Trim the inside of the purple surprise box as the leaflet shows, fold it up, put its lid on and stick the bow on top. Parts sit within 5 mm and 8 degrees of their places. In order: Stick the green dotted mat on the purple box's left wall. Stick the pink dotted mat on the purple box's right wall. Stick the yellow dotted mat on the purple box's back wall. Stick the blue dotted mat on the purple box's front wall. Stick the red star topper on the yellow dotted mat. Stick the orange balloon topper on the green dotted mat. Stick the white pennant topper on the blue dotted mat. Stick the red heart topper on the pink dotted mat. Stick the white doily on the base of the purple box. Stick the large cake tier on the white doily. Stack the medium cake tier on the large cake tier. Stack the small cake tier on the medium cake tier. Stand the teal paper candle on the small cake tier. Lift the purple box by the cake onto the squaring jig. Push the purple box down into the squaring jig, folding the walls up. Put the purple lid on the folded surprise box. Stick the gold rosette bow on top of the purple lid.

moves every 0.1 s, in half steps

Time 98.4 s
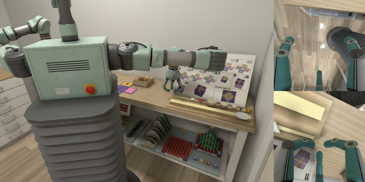C526 R554617486498600501425498566027t500479633i519511633m481511632e580551420 L359570513500600500600500510142t500582647i571459647m429459647e308527467

R613498441500538498500e488522411
R608500444500536498500e487518429
R594504449498532498500e487518447
R575510460498524498500
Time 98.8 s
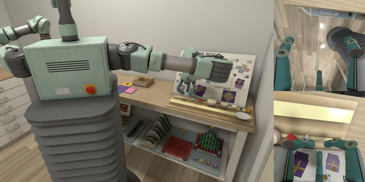C526 R572617477499600501441499580027t500479633i519511633m481511632e577555405 L359570512500600500600500510142t500582647i571459647m429459647e308527468

R551512473500516498500
R528508484500510498500
hold
R501498496
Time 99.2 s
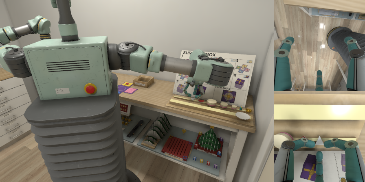C526 R581620472499600500449500586027t500479633i519511633m481511632e576557402 L359570513500600500600500510142t500582647i571459647m429459647e308527468

hold
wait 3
R496496499
hold
R496496499
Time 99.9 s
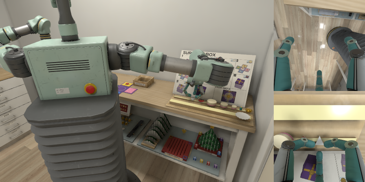C526 R581620472499600500450500586027t500479633i519511633m481511632e576556402 L359570513500600500600500510142t500582647i571459647m429459647e308527468

hold
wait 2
R498500498
R498504498
R498512498
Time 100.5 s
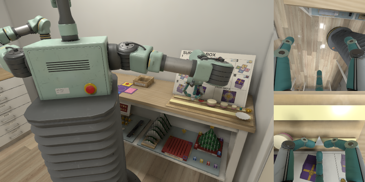C526 R581620472500600500449500586027t500479633i519511633m481511632e576556402 L359570513500600500600500510142t500582647i571459647m429459647e308527468

R498516498
R500518498
R500518498
R500514498e498514502
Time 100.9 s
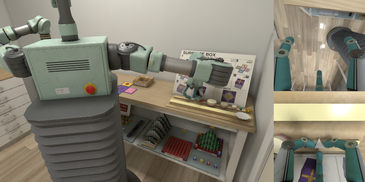C526 R581624472499600500450500586027t500479633i519511633m481511632e576557402 L359570513500600500600500510142t500582647i571459647m429459647e308527468

R498508498e498514502
R498502498e500504502
Re500500502
R498498498
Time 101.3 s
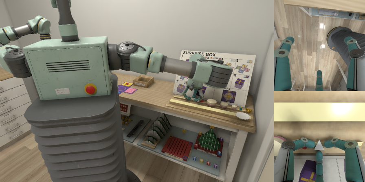C526 R581625472500600500450500586027t500479633i519511633m481511632e576559402 L359570513500600500600500510142t500582647i571459647m429459647e308527468

Rt500503500i496498500m503498500
Rt500504500m504498500
Ri496498500m504498500
Rt500504500i496497500m504498500
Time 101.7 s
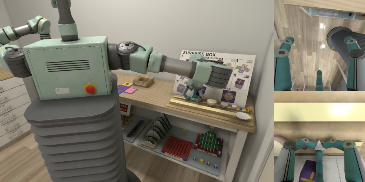C526 R581625472500600500450500586020t500482633i515509633m484509632e576559402 L359570513500600500600500510142t500582647i571459647m429459647e308527468

Rt500504500i496497500m504498500
Ri496497500m504497500
Rt500499500i499500500m500499500
Rt500501498i497498497m503498497
Rt500502498
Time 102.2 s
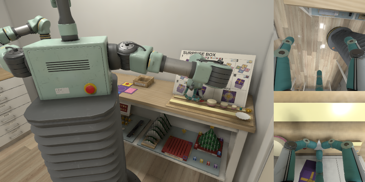C526 R581625472499600500450500586015t500484633i513507633m487508633e576559402 L359570513500600500600500510142t500582647i571459647m429459647e308527468

hold
hold
R498486498m502499499
R494476499500496498500
R482470502500488498500
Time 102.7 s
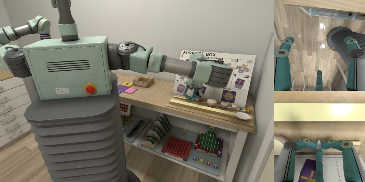C526 R580624472500600500449500586014t500484632i512507632m487507632e576558402 L359570513500600500600500510142t500582647i571459647m429459647e308527468

R469472506500478500500
R453480512500468500500
R444486515500460500500e507496521
R438492516500458500500e506502528
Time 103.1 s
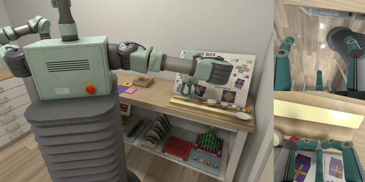C526 R573620474500600500434500575014t500484632i512507632m487507632e577556404 L359570513500600500600500510142t500582647i571459647m429459647e308527468

R438496516500456502500
R438496516500456502500
R437498514500456500500
R436496516502456500500
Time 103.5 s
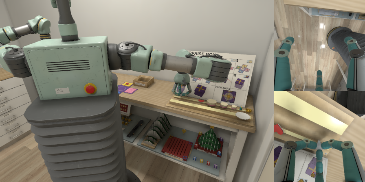C526 R561620478500600500415500553014t500484632i512507632m487507632e578555410 L359570513500600500600500510142t500582647i571459647m429459647e308527468

R436498516500456500500e508492545
R436498516500456502500
R438496516500456500500
R438496516500456500500
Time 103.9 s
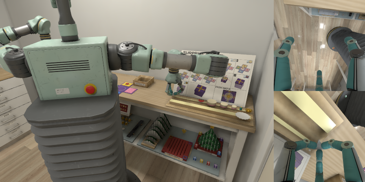C526 R549620481500600500404500527014t500484632i512507632m487507632e579553418 L359570513500600500600500510142t500582647i571459647m429459647e308527468

R438496516500456500500
R438498516500456502500
R436496516502456502500
R435498514500458502500
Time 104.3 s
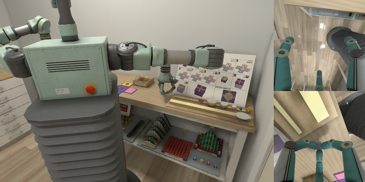C526 R538620485500600500400500498014t500484632i512507632m487507632e580549430 L359570513500600500600500510142t500582647i571459647m429459647e308527468

R435498514500456500500
R438498516500456500500
R438496516502456500500
R438496516500456502500
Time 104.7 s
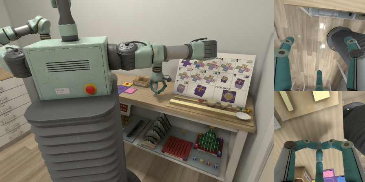C526 R526620489500600500405500470014t500484632i512507632m487507632e578543445 L359570513500600500600500510142t500582647i571459647m429459647e308527468

R435496514500456502500e477482584
R438496516500456500500e469486587
R438498516500456500500
R438496516500456502500
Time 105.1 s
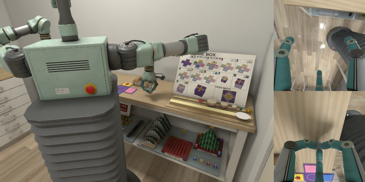C526 R514620492500600500417500444014t500484632i512507632m487507632e573540460 L359570513500600500600500510142t500582647i571459647m429459647e308527467

R438498516500458502500i498497499
R438498516502458500500
R438498516502456500500
R435496514500456500500
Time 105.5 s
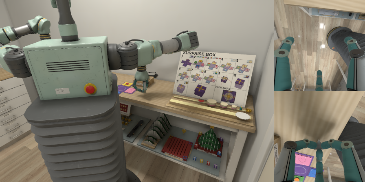C526 R503620496500600500436500423014t500484632i512507632m487507632e566538475 L359570513500600500600500510142t500582647i571459647m429459647e308527467

R438496516500456502500
R438496516500456502500
R438498516500456502500
R438498516500456500500
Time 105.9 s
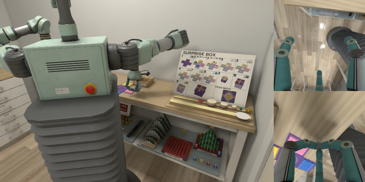C526 R491620499500600500461500408014t500484632i512507632m487507632e556537487 L359570513500600500600500510142t500582647i571459647m429459647e308527467

R438498516502456500500
R438496516502456500500
R440498516500456500500
R439498514500458500500
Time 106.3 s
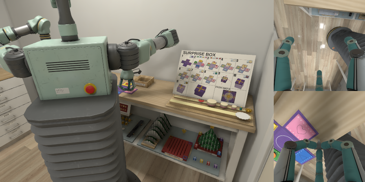C526 R479620503500600500489500401014t500484632i512507632m487507632e545537497 L359570513500600500600500510142t500582647i571459647m429459647e308527467

R438498516500458502500
R438500516500456502500
R440502516500456502500
R440508516500456500500
